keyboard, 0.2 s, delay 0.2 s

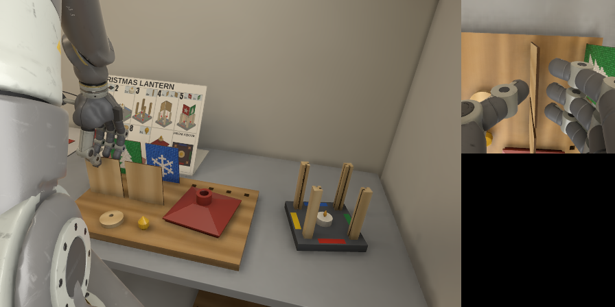R -319 389 706, -10 99 13, 24 -10 96, 20, tips 0 -23 176, 30 20 178, 0 20 178, -30 20 177. Camera 537, 2 46 89, 100 -5 0

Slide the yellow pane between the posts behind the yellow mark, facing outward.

-
